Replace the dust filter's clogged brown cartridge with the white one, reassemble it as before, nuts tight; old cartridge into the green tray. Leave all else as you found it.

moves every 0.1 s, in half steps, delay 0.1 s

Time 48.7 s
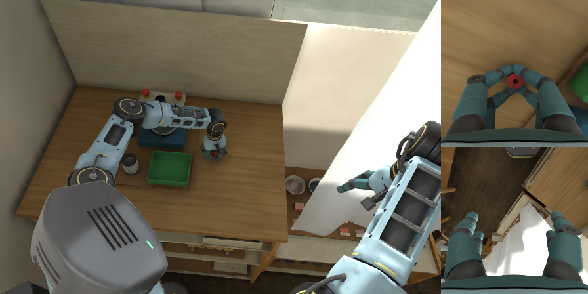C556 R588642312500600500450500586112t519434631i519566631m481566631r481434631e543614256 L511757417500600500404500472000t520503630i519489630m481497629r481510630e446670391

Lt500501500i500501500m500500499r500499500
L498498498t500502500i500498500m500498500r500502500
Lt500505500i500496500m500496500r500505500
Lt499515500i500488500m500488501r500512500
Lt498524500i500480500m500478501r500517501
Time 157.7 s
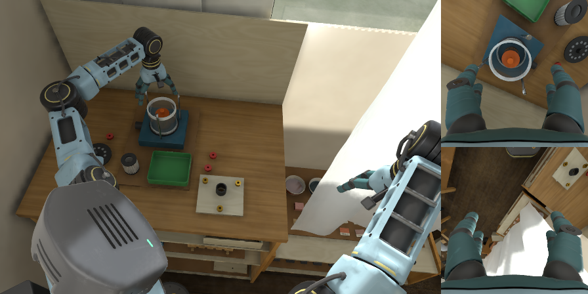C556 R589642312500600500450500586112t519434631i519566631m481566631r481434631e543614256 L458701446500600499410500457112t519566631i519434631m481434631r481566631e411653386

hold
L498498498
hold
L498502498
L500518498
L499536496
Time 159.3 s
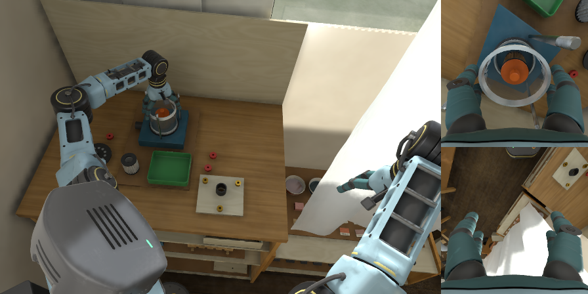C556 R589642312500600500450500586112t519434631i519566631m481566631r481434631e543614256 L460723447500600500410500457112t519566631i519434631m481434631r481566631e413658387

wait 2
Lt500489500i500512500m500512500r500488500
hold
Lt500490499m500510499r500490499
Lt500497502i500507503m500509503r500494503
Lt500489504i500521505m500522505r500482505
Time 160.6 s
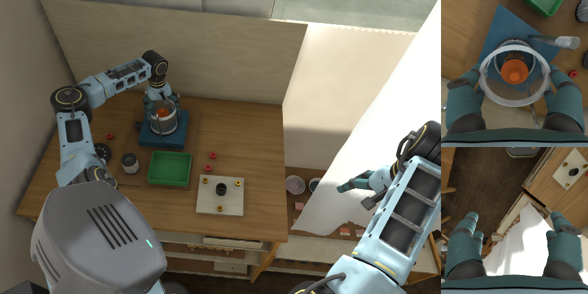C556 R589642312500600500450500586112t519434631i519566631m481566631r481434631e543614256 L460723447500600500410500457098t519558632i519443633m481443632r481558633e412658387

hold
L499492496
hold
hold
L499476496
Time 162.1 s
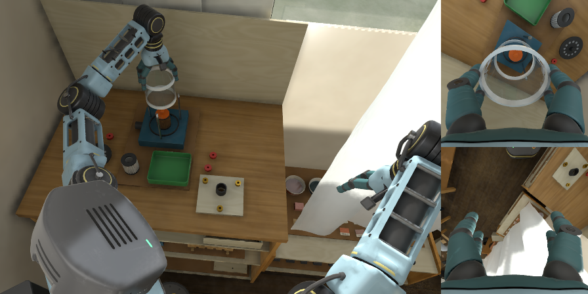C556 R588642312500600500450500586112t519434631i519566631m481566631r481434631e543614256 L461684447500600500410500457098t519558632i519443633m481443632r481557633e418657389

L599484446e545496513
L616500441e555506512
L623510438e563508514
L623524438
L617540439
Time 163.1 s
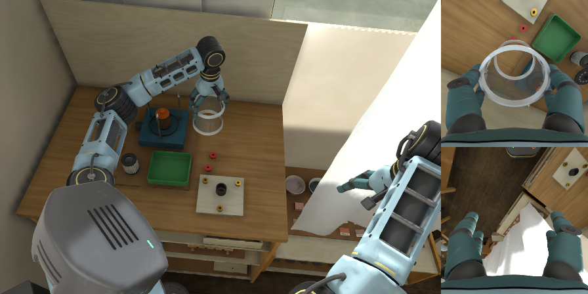C556 R589642312500600500450500586112t519434631i519566631m481566631r481434631e543614256 L505693426499600500410500457098t519558632i519443633m481443632r481557633e440661393

L588598453
L588598453
L586598456
L581600458
L571602462
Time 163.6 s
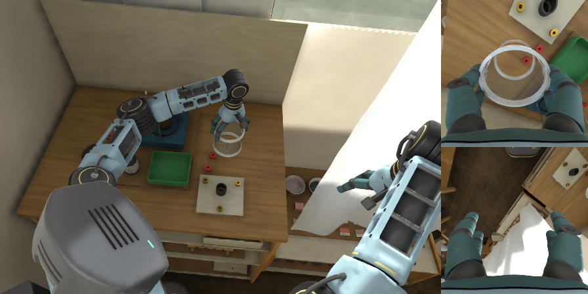C556 R589642312500600500450500586112t519434631i519566631m481566631r481434631e543614256 L526716416500600500410500457098t519558632i519443633m481443632r481557633e453669390

L549596473
L527584484
L509564491
L501544496
L498522498t499480503i501529502m501531503r501470503
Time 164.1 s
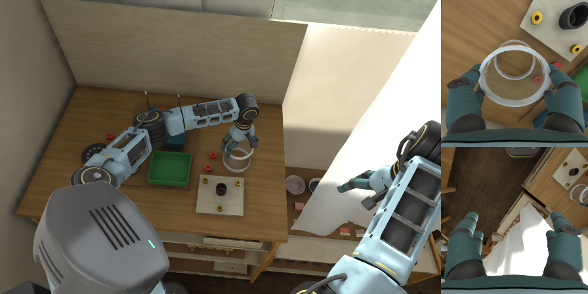C556 R589642312500600500450500586112t519434631i519566631m481566631r481434631e543614256 L534734412500600500410500457098t519558632i519443633m481443632r481557633e462677385

hold
L499500496
hold
hold
hold
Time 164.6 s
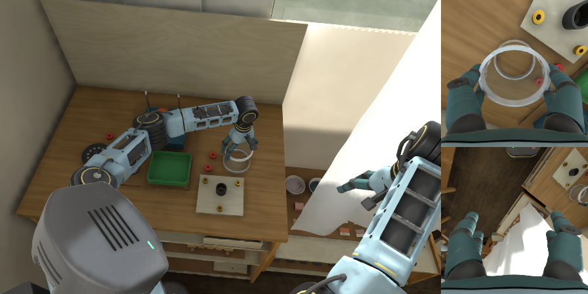C556 R589642312500600500450500586112t519434631i519566631m481566631r481434631e543614256 L534736412500600500410500457098t519557632i519443633m481442632r481557633e462678385

L498500498t499490502i501515503m500516503r501485503
L498502498t500501500i500501500m500501500r500501500
Lt500502500i500498500m500498500r500502500
Lt500504500i500496500m500496500r500503500
hold
Lm500499501r500500501
Lt500500501i500500501
hold
Li500501501r500498501
L498498498m500502501
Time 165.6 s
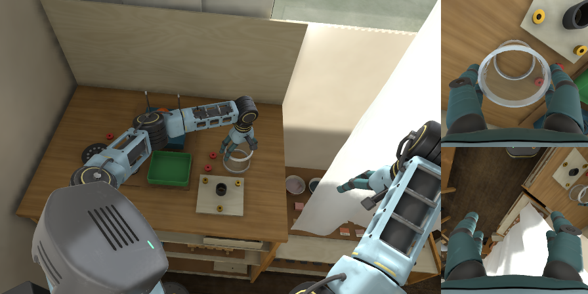C556 R589642312500600500450500586112t519434631i519566631m481566631r481434631e543614256 L534736412500600500410500457110t519563633i519437633m481436632r481562633e462678385

L498490498t500499500i500502501
L498478498t500498500r500498501
L498464498m500502501
L498456498t500499500i500501500m500501500r500499500e503478507
L499460496t500502499i500499499m500499499r500501499
L499474496t499504499i500497498m500497498r500504498
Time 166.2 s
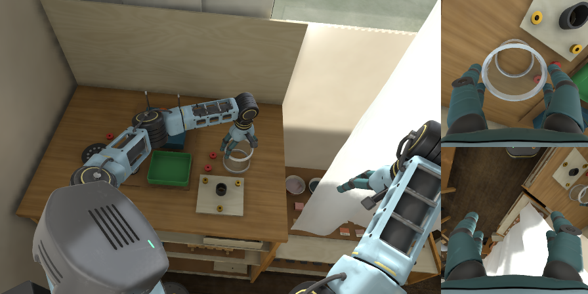C556 R589642312500600500450500586112t519434631i519566631m481566631r481434631e543614256 L534732412500600500410500457106t519561633i519439633m481438633r481560634e462676386

Li500496498m500496498r500505498
hold
Lt500501499i500498499
Lr500502499
Rt500506500i500494500m500494500r500506500 L496494497500498500500t500495500i500505500m500506500r500495500
R495502495504498499500t500512500i500488500m500488500r500512500 L488482502500492500500t500488500i500512500m500512500r500489500
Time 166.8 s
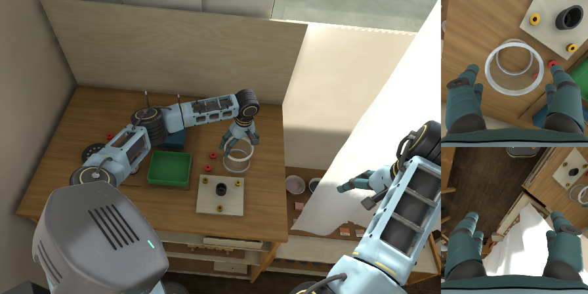C556 R589642312500600500450500586112t519434631i519566631m481566631r481434631e543614256 L534729412500600500410500457112t519565631i519435631m481435631r481565632e461674386

R490506497508494499500t500511500i500489500m500489500r500511500 L472466510500486500500t500488500r500489500
R488508496510492500500t500511500i500489500m500489500r500511500 L444452524500482500500t500489499i500511499m500511499r500490499
R484508496512490500500t500511500i500489500m500489500r500511500e513486455 L418442536500482500500t500489499i500511499m500511499r500490499
R484510498514490498500t500503500i500495500m500495500r500505500e517490452 L396436547500482500500t500488500i500511500m500511500r500490500
R482510499516488498500t500517500i500473499m500473499r500527499e518492448 L387432551500480500500t500487500i500512500m500512500r500489500
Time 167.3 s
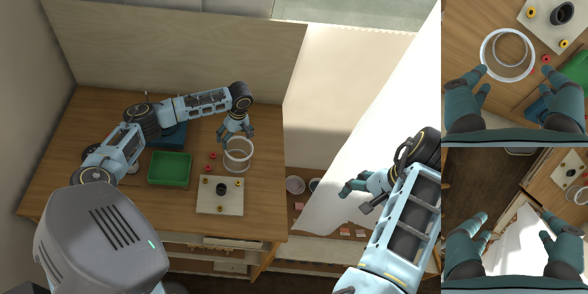C556 R587643312500600504446496584083t519451631i519550632m481550632r481450632e544610250 L527722416500600500414500449082t519548631i519450631m481450631r481551631e454672389

R480514501521484497500t500503500i500497500m500497500r500503500e521494441 L383430553500480502500t500487500i500512500m500512500r500488500
R475518502525480498500t500505499i500492499m500492499r500508499 L381432553500480502500t500495500i500512500m500512500r500489500
R473522504531476497500t500495499i500508499m500508499r500492499 L379438552500480502500t500495500i500505500m500505500r500490500
R467526505535474497500 L376444554500480500500i500505500m500505500r500495500
R461530506539470496500 L374454556500480500500t500499500i500502500m500502500r500499500
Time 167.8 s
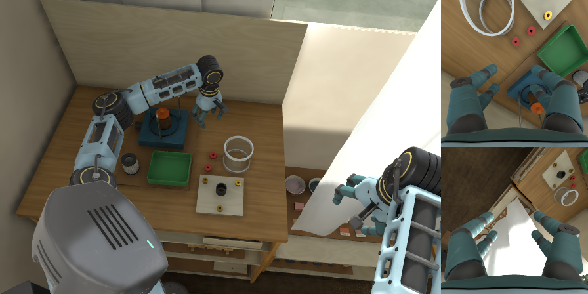C556 R583646314501598520436485576064t519459631i519539631m481539631r481461631e548608236 L502708427500600500422500437052t519534631i519466631m481466631r481535631e435665392

R456534509543466495500 L372466559500480502500t500494499i500511498m500511498r500491498
R450542512550460493500 L370478559500480502500t500499500i500501500m500501500r500499500
R443548514555456494500 L372488559500480502500r500499500
R437558517562450493500 L376494558502480500500i500497501m500497501
R430562520566446494500 L383496553502480502500
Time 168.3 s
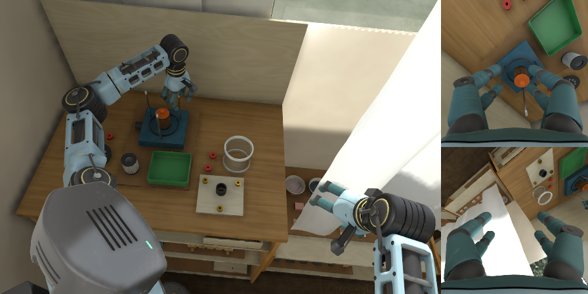C556 R574654317496587549419468549072t519456631i519544631m481544631r481456631e553612217 L475702440501600499432500426044t519530631i519470631m481471631r481530631e419658390

R424568523570444493500 L405496542502480500500
R421570524570446493500 L428496532502482502500
R428568523564452494500 L459498518
R434564520555458494500
R440558519549462495500 L494500499500498500500
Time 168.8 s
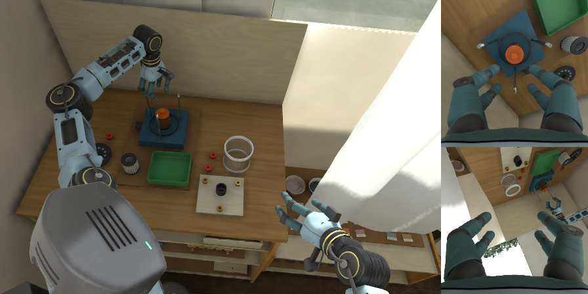C556 R557667324474556579408462497072t519456631i519544631m481544631r481456631e562633204 L457701449500600500443500418046t519531631i519469631m481469631r481531631e412655387

R443556518543466495500
R445554518541468496500
R442554519539470496500
R440556521539470498500
R436558523537470496500
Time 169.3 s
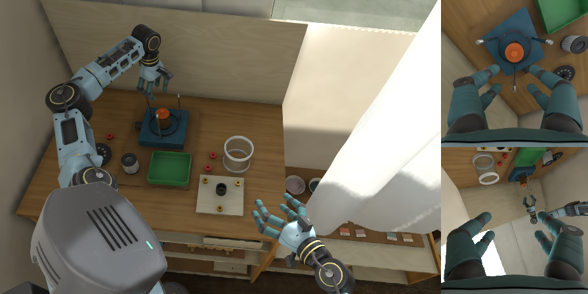C556 R545678329455531584412472462072t519456631i519544631m481544631r481456631e566656206 L456701450500600500444500417046t519531631i519469631m481469631r481531631e412655387

R429562526537470496500
R425564527537472496500
R423568529535474497500
R421568528533476497500
R423564527527480496500
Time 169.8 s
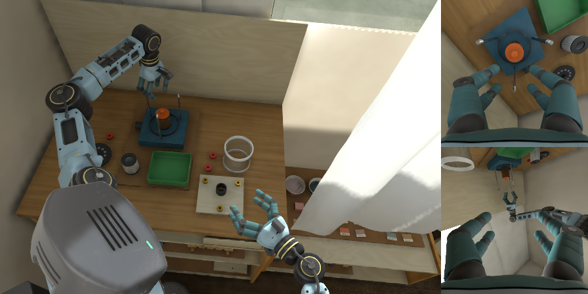C556 R530691335438510577422488439072t519456631i519544631m481544631r481456631e563679215 L456701450500600500444500417046t519531631i519469631m481469631r481531631e412655387

R427558525521486497500
R436552523512490498500
R445546518508494499500
R462530510
hold
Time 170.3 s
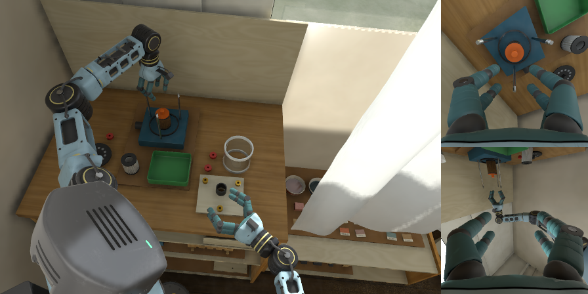C556 R515703340429500571429499429072t519456631i519544631m481544631r481456631e556694225 L456701450500600500444500417046t519531631i519469631m481469631r481531631e412655387

hold
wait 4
R499498496
hold
hold
hold
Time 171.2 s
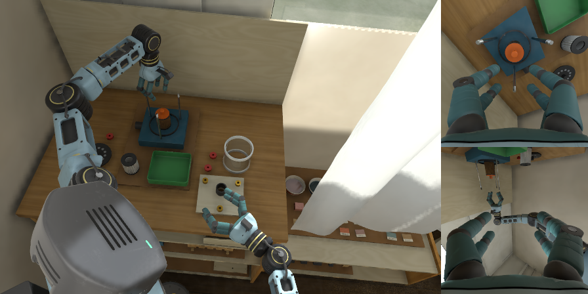C556 R512705341429500571429500429072t519456631i519544631m481544631r481456631e555695226 L456701450500600500444500417046t519531631i519469631m481469631r481531631e412655387

L499520496t500495500i500505500m500505500r500495500
L499542496
L499566496t500495500i500505500m500505500r500495500
L499578496t500495500i500506500m500506500r500495500
L499586496t500495500i500506500m500506500r500495500
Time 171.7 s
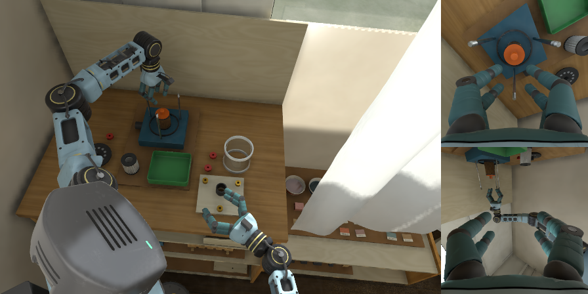C556 R513705341429500571429500429072t519456631i519544631m481544631r481456631e555695226 L456709450500600500444500417036t519526631i519474631m481474631r481526631e412655387

L499584496t500495500i500506500m500506500r500495500
L499572496t500495500i500506500m500506500r500495500
L498554498t500495500i500506500m500506500r500495500
L498530498t500495500i500506500m500506500r500495500
Lt500495500i500506500m500506500r500495500
